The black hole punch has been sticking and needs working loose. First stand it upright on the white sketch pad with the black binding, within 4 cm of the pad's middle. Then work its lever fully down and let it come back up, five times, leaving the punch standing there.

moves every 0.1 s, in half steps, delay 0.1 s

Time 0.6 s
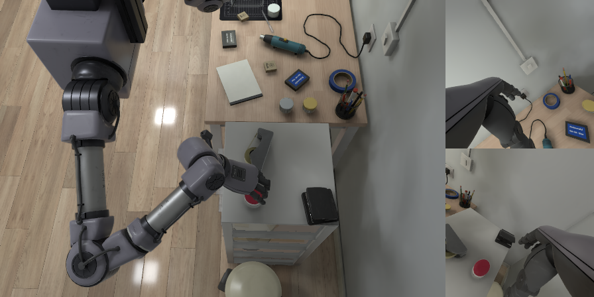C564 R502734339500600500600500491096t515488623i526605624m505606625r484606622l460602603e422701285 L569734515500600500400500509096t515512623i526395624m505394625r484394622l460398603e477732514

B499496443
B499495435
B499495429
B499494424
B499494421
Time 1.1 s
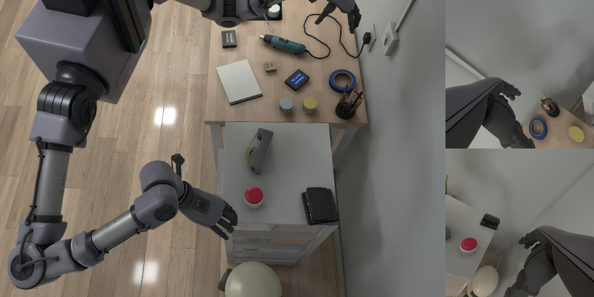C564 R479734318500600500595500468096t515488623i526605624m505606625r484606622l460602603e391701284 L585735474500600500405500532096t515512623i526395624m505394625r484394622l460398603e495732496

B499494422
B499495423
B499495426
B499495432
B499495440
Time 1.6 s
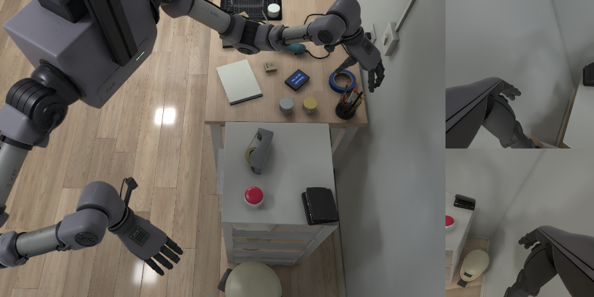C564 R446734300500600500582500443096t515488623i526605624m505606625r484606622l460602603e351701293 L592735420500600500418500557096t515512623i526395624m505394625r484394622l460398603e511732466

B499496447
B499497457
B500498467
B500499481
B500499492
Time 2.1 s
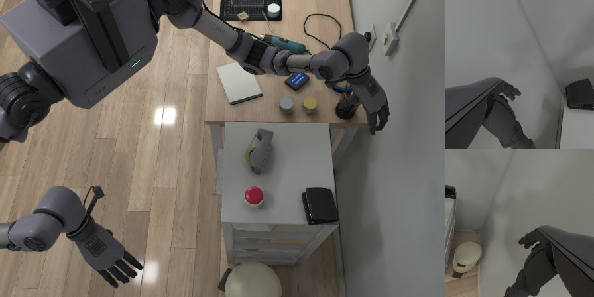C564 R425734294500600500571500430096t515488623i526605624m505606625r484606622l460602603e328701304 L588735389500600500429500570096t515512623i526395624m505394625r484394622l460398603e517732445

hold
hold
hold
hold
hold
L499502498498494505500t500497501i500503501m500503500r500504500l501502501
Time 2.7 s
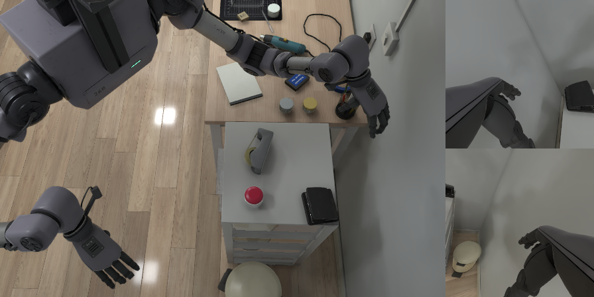C564 R424734294500600500571500430096t515488623i526605624m505606625r484606622l460602603e326701305 L588734387500600500429500570096t515512623i526395624m505394625r484394622l460398603e517732444

L496506495498488512500t500494501i499507501m500507500r501507500l501505503
L494510491497482519500t500490501i499509501m500510500r501510500l502507503
L492510490496478523500t500489500i499510500m500511500r501510500l501506503
L492512490495474524500t500489500i499510500m500511500r501510500l501506503
L492514490493474525500t500490500i499510500m500511500r501510500l501506503
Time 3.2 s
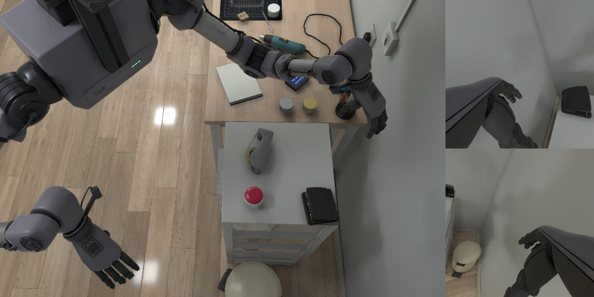C564 R424734294500600500571500430096t515488623i526605624m505606625r484606622l460602603e326701305 L586736386488599497421492561082t515502624i525405626m505404625r485404622l462405606e517731440

L493514492493474526500t500490500i499510500m500511500r501511500l502508502
L493512492495474526500t500489500i499510500m500511500r501511500l502509501
L492514490495474526500t500488500i499511500m500511500r501511500l502508500
L492516490495474526500t500489500i499511500m500511500r501511500l502508499
L492514490495474526500t500490500m500510500r501510500l502508499
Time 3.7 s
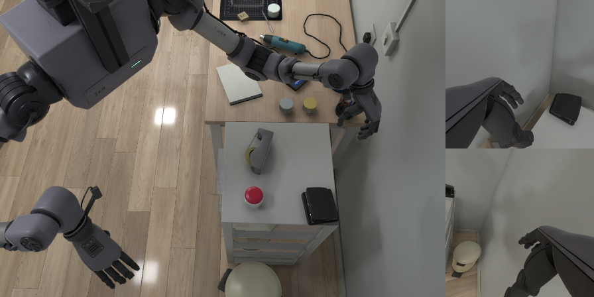C564 R424734294500600500571500430096t515488623i526605624m505606625r484606622l460602603e326701305 L583740383466593486412475541049t515486624i523421626m505421625r486421622l465418610e518730437

L490514491493474526500t500493500i499506500m500505500r500505500l502509500
L490514491493472526500t500498500i500504500m500503500r500503500l501505500
L491516493495472526500t500501500l501505500
L491514493495474524500t500495499i500505499m500503500
L490516491493474526500t500499500i500501500m500501500r500501500l500501500
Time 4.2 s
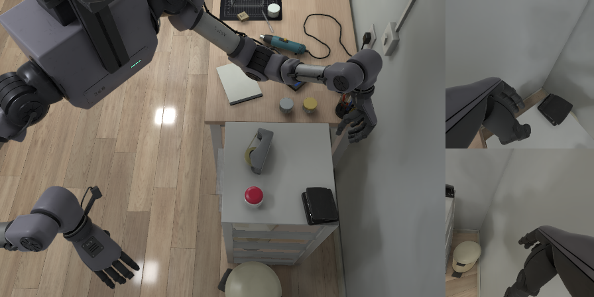C564 R424734294500600500571500430096t515488623i526605624m505606625r484606622l460602603e326701305 L580743380450582470413455520031t515477624i522431626m505431625r487430622l467429609e519729437

L491516493493474526500t500498500i500501500m500501500l500501500
L490514491495474526500i500498500m500499500
L489516494495474526500
L488516492495474526500
L489516494493474526500
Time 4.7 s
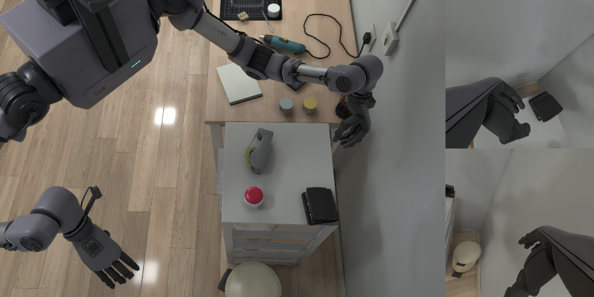C564 R424734294500600500571500430096t515488623i526605624m505606625r484606622l460602603e326701305 L577747377442566453424435503028t515474624i522432625m505432625r487431622l467431609e519729438

L488516492493474526500
L489516494495472526500
L488516492495472526500
L488514492493474525500
L486516493493474526500
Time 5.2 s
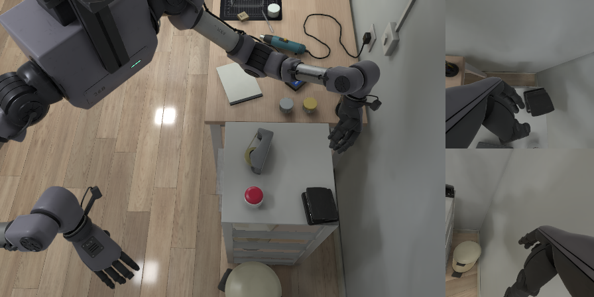C564 R424734294500600500571500430096t515488623i526605624m505606625r484606622l460602603e326701305 L574750374442549435443419490028t515474624i522432625m505431625r487431622l467431609e517731442

L486516493495474526500
L488516492495474526500
L488516492493474526500
L486516493493474526500
L484516492495474526500
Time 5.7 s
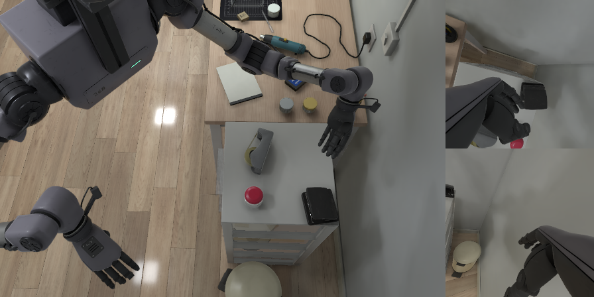C564 R424734294500600500571500430096t515488623i526605624m505606625r484606622l460602603e326701305 L571754371450532419468407484028t515474624i522432625m505431625r487431622l467431609e515734447

L485514491495474526500
L485514491493472526500
L485516491493474525500
L485516491495476524500
L485512491495476524500
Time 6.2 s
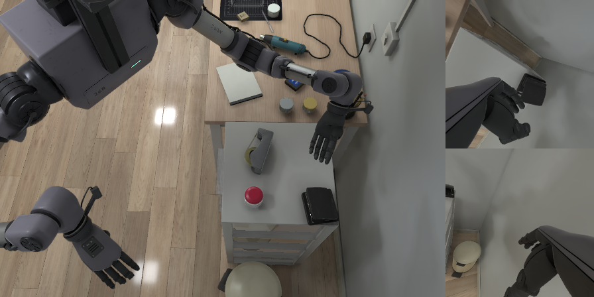C564 R424734294500600500571500430096t515488623i526605624m505606625r484606622l460602603e326701305 L567758369466516407495401484028t515474624i522432625m505431625r487431622l467431609e511737452

L489510494497482519500
L492506497498488512500
L497502499498494505500
hold
hold
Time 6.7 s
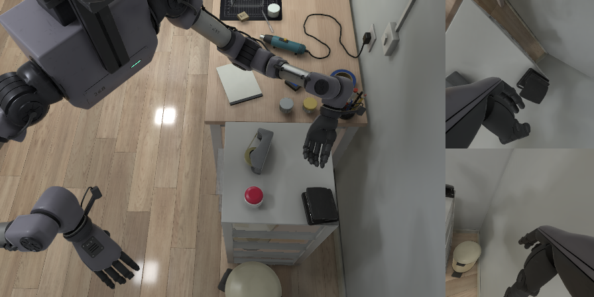C564 R424734294500600500571500430096t515488623i526605624m505606625r484606622l460602603e326701305 L565760367478509403512401488028t515474624i522432625m505431625r487431622l467431609e508739456

hold
L498520496
L497542493500498500500
L494562490500496500500
L492574490502494499500
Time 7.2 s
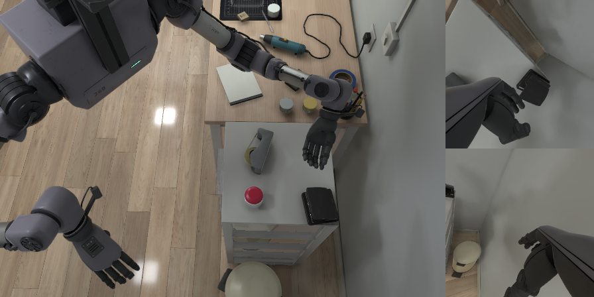C564 R424735294500600500571500430096t515488623i526605624m505606625r484606622l460602603e326701305 L565764366479509403512401488028t515474624i522432625m505431625r487431622l467431609e507741454

L491580489502494499500
L493576488500496500500
L496560491500496500500
L498540494
L499522498
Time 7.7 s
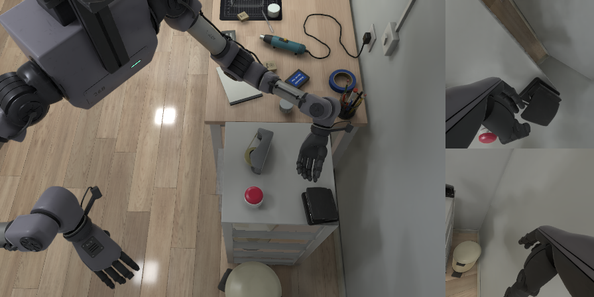C564 R424734294500600500571500430096t515488623i526605624m505606625r484606622l460602603e326701305 L563783363483509402512401489028t515474624i522432625m505431625r487431622l467431609e502745448

L499506498
hold
hold
L498504484
L495508467
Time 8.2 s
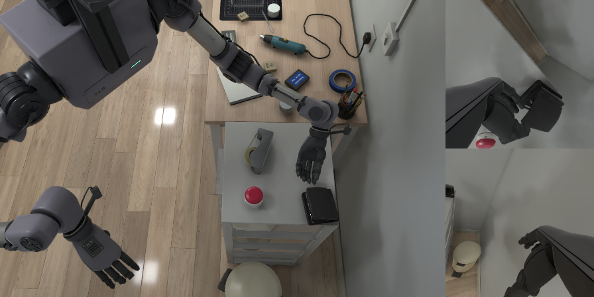C564 R424734294500600500571500430096t515488623i526605624m505606625r484606622l460602603e326701305 L563786363483510402512401488028t515474624i522432625m505431625r487431622l467431609e501745447

L493508455
L493506457
L494502459
L493500462
L494502468
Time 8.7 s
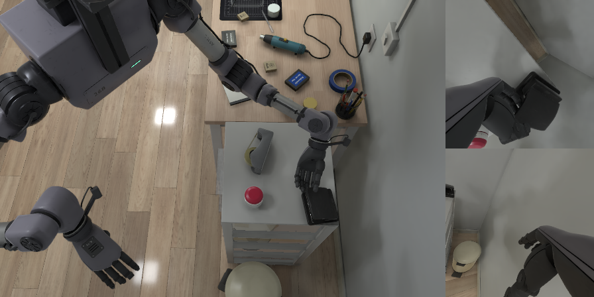C564 R424735294500600500571500430096t515488623i526605624m505606625r484606622l460602603e326701305 L562787353483509402512401488028t515474624i522432625m505431625r487431622l467431609e500745438

L495506478
hold
L500502496
L500500500
L500500500t500499500i500501500m500502500r500502500l500502500
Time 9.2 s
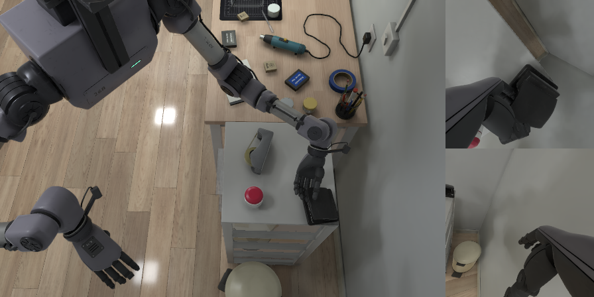C564 R424734294500600500571500430096t515488623i526605624m505606625r484606622l460602603e326701305 L561788348483510402512401488028t515474624i522432625m505432625r487431622l467431609e500744433

Lt500495500i500505500m500505500r500505500l501505500
Lm500505500
Lt500496500i500505500m500505500r500505500l501505500
Lt500496500i500505500m500505500r500505500l501505500
Lt500496500i500505500m500505500r500505500l501505500
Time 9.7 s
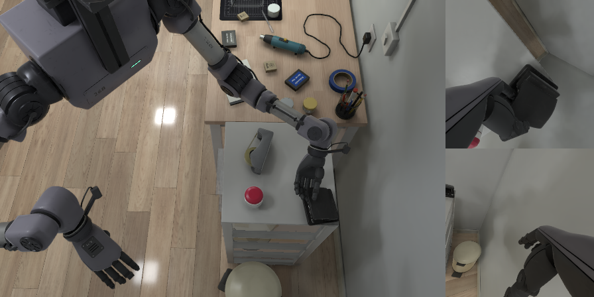C564 R424734294500600500571500430096t515488623i526605624m505606625r484606622l460602603e326701305 L561788347483510402512401488017t515470624i522437625m505438625r488437622l469437609e500744433

Lt500496500i500505500m500505500r500505500l501505500
Lt500496500i500505500m500505500r500505500l501505500
Lt500496500i500501500m500505500r500505500l501505500
Lt500496500m500501500r500505500l501505500
Lt500494498i500506498m500503498r500505500l501504500
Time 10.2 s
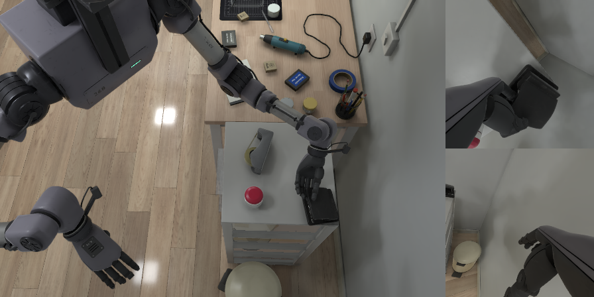C564 R424735294500600500571500430096t515488623i526605624m505606625r484606622l460602603e326701305 L561788348483510402512401488007t515465625i521441626m505443626r489445622l470445609e500744433

Lt502480492i499514495m500507496
Lt504468483i498521491m500511494
Lt505465481i498522490m500512494
Li498523490m500513494r500501500
Lt505467482
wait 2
L501484502
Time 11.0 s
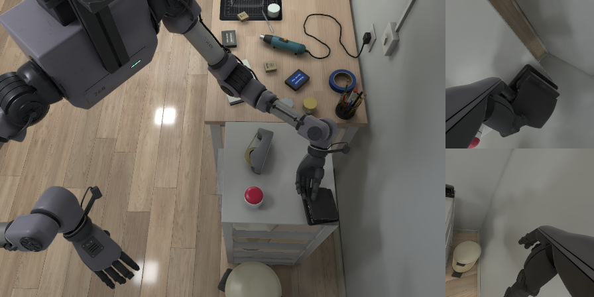C564 R424734294500600500571500430096t515488623i526605624m505606625r484606622l460602603e326701305 L561788347483510402512401488003t515461623i521442626m505444626r489450622l471448609e500744433

L501466502
L502442506
L503422507t504468483i498525488
L505412511
L503412512
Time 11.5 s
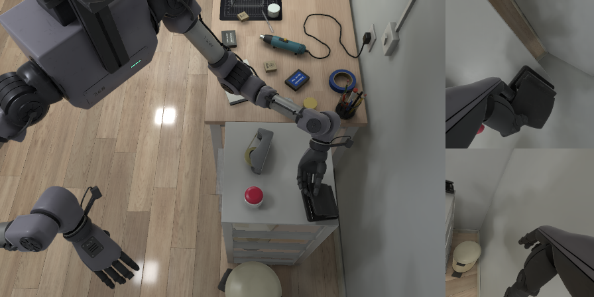C564 R424734294500600500571500430096t515488623i526605624m505606625r484606622l460602603e326701305 L561777349484510402513402488003t516460623i521441626m505444626r489450622l471448609e500745436

L501430508
L502450506
L501476502
hold
L500498500t503469483
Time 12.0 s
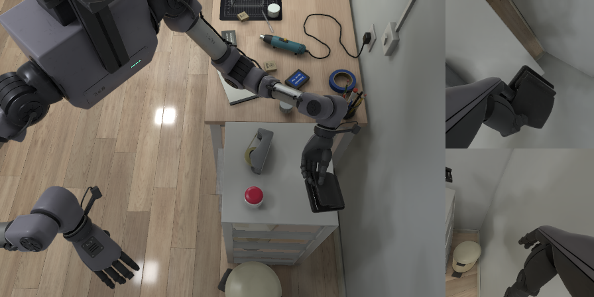C564 R424734294500600500571500430096t515488623i526605624m505606625r484606622l460602603e326701305 L561761351483510402513402488003t517460623i521441626m505444626r489450622l471448609e503743440

hold
hold
hold
B498500503
B492499512
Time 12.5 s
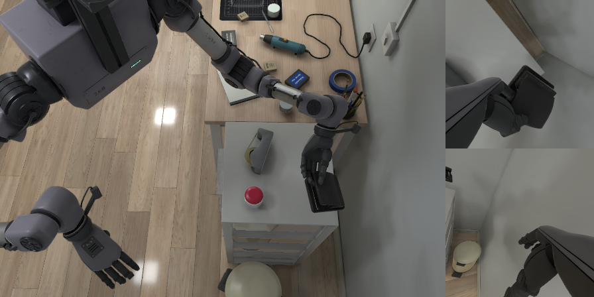C564 R424734294500600500571500430096t515488623i526605624m505606625r484606622l460602603e326701305 L561761351483510402513402488003t516460623i521441626m505444626r489450622l471448609e503743440

B483499526
Lt502469484i498526488 B474498539
B467496551
B461495559
B456494567
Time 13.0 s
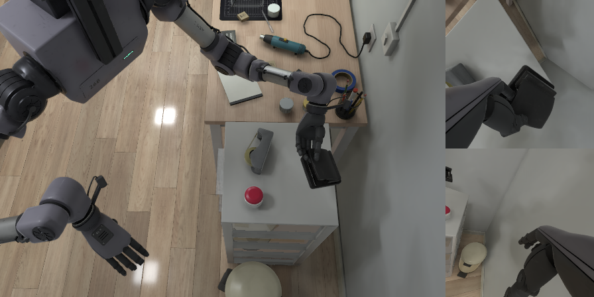C564 R429735303500600500578500438096t515488623i526605624m505606625r484606622l460602603e331701303 L559761375494510401514402489003t516460623i521441626m505444626r489450622l471448609e492743457

B452494574
B451494575
L502498498 B451493575
B453493572
B456494567
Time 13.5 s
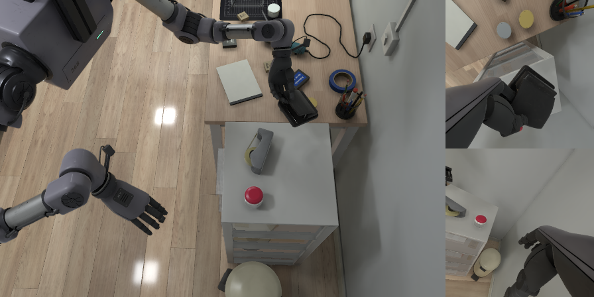C564 R437735327500600500592500461096t515488623i526605624m505606625r484606622l460602603e343702301 L544761431521510403516402494003t516460623i521441626m505444626r489450622l471448609e456743492

B460495562
B466496552
B474497540
B483499527
B492500513
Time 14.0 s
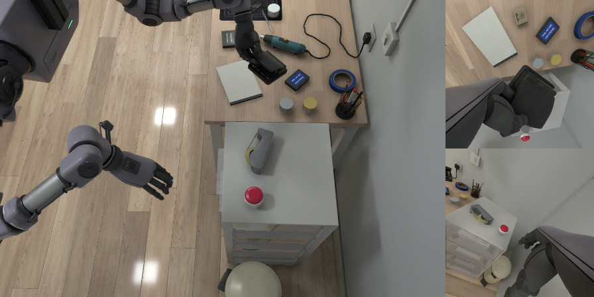C564 R438735347500600500598500482096t515488623i526605624m505606625r484606622l460602603e352702301 L520761471541510409517402497003t516460623i521441626m505444626r489450622l471448609e422743512

Lt502470484i498526487m500513493
hold
hold
hold
L497498503
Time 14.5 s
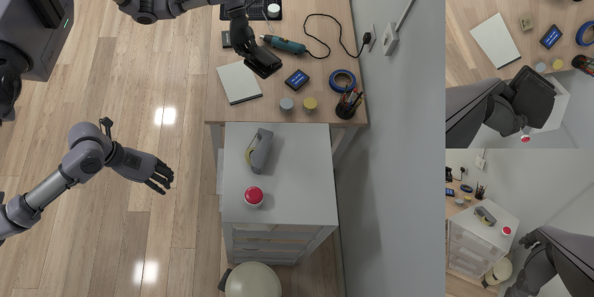C564 R439734349500600500599500484096t515488623i526605624m505606625r484606622l460602603e353701301 L518761475543510410517402498003t516461623i521441626m505444626r489450622l471448609e419743514

L484498515
L468502529
L450510548
L437520559
L434540560
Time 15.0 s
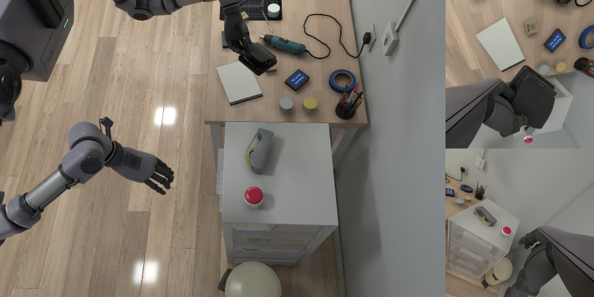C564 R439734349500600500599500484096t515488623i526605624m505606625r484606622l460602603e353701301 L511762481544510410517402498003t516461623i521441626m505444626r489450622l471448609e412744522

L442560554
L457578541
L468592531
L479600520
L487602511t501470484
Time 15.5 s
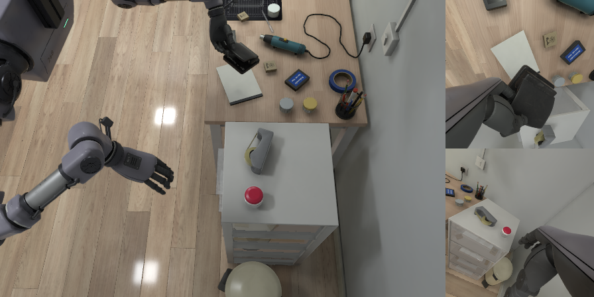C564 R439735349500600500599500484096t515488623i526605624m505606625r484606622l460602603e353701301 L498780494543509410517401498003t516461623i521441626m505444626r489450622l471448609e397744534

L490600508
L492598508
L494590509
L497572503
L500554502
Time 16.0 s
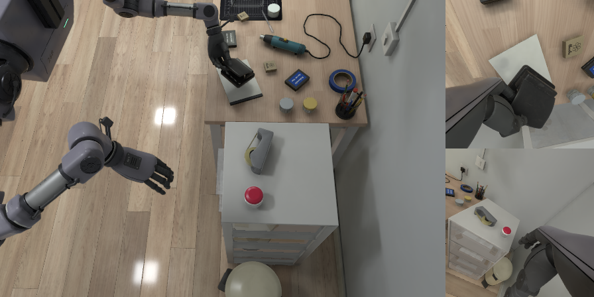C564 R439735349500600500599500484096t515488623i526605624m505606625r484606622l460602603e353701301 L494807496543509410517401498003t515461623i521441626m505444626r489450622l471448609e400748526

L500538500
L500528500
L502522500t501477490i498520491m500510495
L502512500t500492498i499507498m500503499
Lt501500500i500499500m500499500
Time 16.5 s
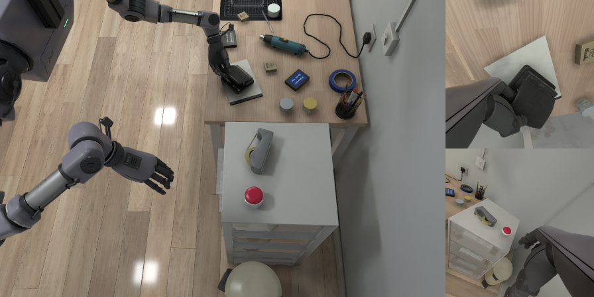C564 R439734349500600500599500484096t515488623i526605624m505606625r484606622l460602603e353701301 L494817496543509410517401498003t515461623i521442626m505444626r489450622l471448609e406747521

Lt500500499r500499500l500499500
Lt500500499i500499499r500498500l500498500
Lt500500499i500499499m500500499
Lt500502500i500497500m500498499r500496500l499496500
Lt500507500i501494500m500494499r499492500l498493500
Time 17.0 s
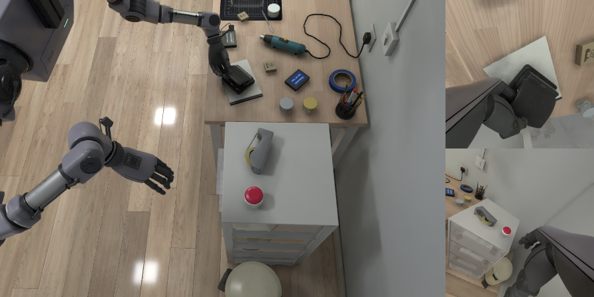C564 R439734349500600500599500484096t515488623i526605624m505606625r484606622l460602603e353701301 L494818496543509410517401498008t515463623i522439626m505441626r489448622l471447609e406747521

Lt500509501i501492500m500491499r499487500l498489500
Li500495499m500492499r499489500l498492500
Lt500504501i500499500m500497500r499492500l498493500
Li500502500l499496500
Lm500502500
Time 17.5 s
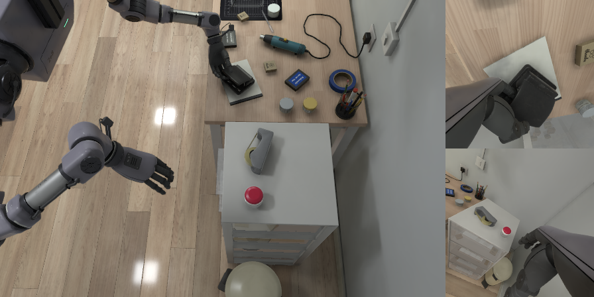C564 R439735349500600500599500484096t515488623i526605624m505606625r484606622l460602603e353701301 L495818496543510410517401498025t515472624i522431625m505431625r488435622l468435609e406747521

hold
Lm500501500
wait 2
L492496515
L484492531
L475492552
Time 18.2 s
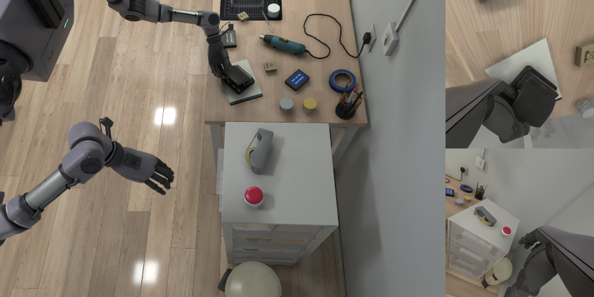C564 R439734349500600500599500484096t515488623i526605624m505606625r484606622l460602603e353701301 L493817498543510410517401498024t515473624i522433625m505434625r487433622l468433609e406747522

L471490561501498502500t500498500i500501500m500501500r500502500l500502500
L476476548511494507500t500495500m500500501r500505500l501505500
L487464521520490513500m500500501
L496458499525486516500t500496500m500499500r500505500l501505500
L502456492527484517500t500496500r500505500l501505500
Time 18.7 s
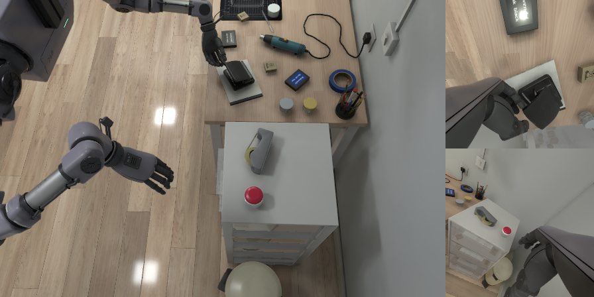C564 R439735349500600500599500484096t515488623i526605624m505606625r484606622l460602603e353701301 L488812509547522414524404489021t515468624i522431626m505433626r488437622l469437609e396746532

L505458489527484517500t500496500r500505500l501505500
L508466485527486517500t500496500r500505500l501505500
L511480478527486517500t500496500r500506500l501505500
L516492469527484517500t500496500r500506500l501505500
L519500461527484517500t500496500
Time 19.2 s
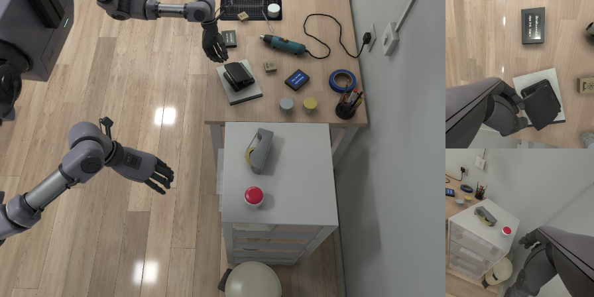C564 R439735349500600500599500484096t515488623i526605624m505606625r484606622l460602603e353701301 L490804506552550431541414469014t515463624i522434626m505433625r489445622l470445610e392750526

L522504460527484517500t500496500r500503500
L522506460526484519500i500501500r500499500l500499500
L520508460526484519500t501491497i499507499m500504499r499492500l498492500
L520506460527486517500t500499500i500502500m500501500r500501500l500500499
L519506461525486516500t500500501i500504500m500504500r500503500l501503500
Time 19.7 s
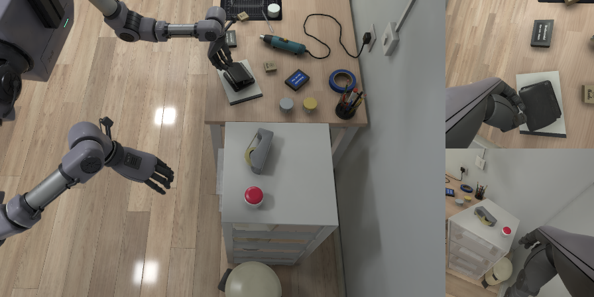C564 R439735349500600500599500484096t515488623i526605624m505606625r484606622l460602603e353701301 L495806497551573454559432458004t516455623i522437625m505435625r488445622l470443609e403753502

L515506471520490513500t499502501i500504500m500504500l501505500
L511504480514494510500m500505500
L504502491i500505500m500505500
L501500496502498500500i500505500m500504500
Li500505500m500505500
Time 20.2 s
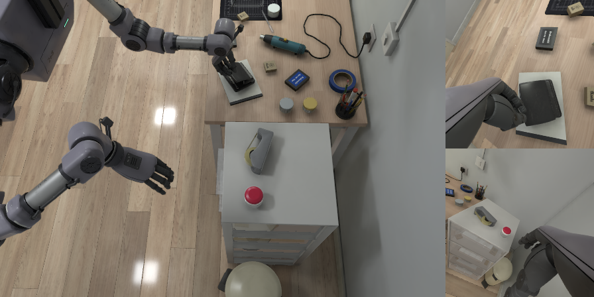C564 R439734349500600500599500484096t515488623i526605624m505606625r484606622l460602603e353701301 L498807492547582468568443454000t515456624i521443625m505441625r489449622l471448609e411750489

Li499505500m500505500
L499504504i500505500m500505500
L499516520m500505500
L498528534t501490496i499507497m500502499
L496534526t501494498i500504498m500500499
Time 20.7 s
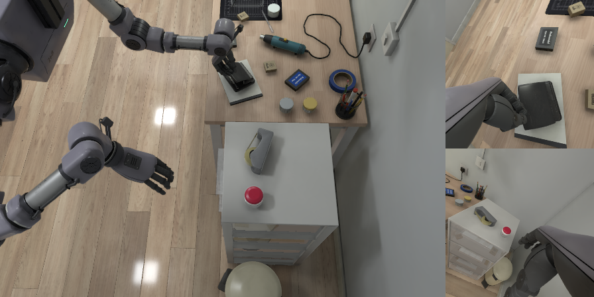C564 R439734349500600500599500484096t515488623i526605624m505606625r484606622l460602603e353701301 L498809494548582468568443454000t514458625i521448626m505448625r489449622l471448609e411750490

L494538507
L493540494t501496499
L493542494
L499538496
L500532498
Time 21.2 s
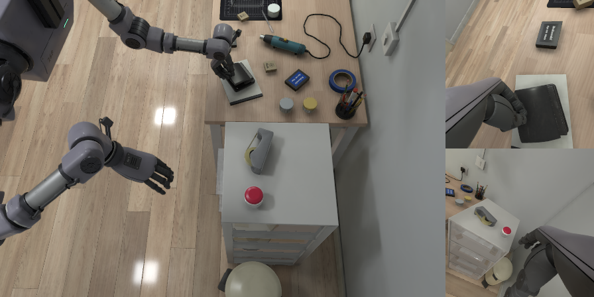C564 R439735349500600500599500484096t515488623i526605624m505606625r484606622l460602603e353701301 L496818496547582468568443454000t514458625i521450625m505449623r489449622l471448609e411750491

L503524497m500497502
Lt502493498i500498501
hold
L505520495t501493497
L505518495i500496501
L507506496
L507490496
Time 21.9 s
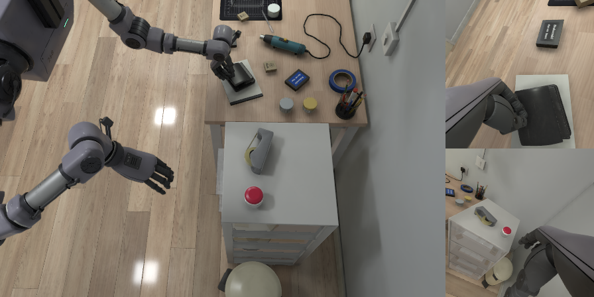C564 R439735349500600500599500484096t515488623i526605624m505606625r484606622l460602603e353701301 L496819497547582468568443454000t513461625i520453623m505453621r489449622l471448609e411750491

L510476500t501494498i500497501
L510468500
L508470500
L502476499i500501500
L500484498
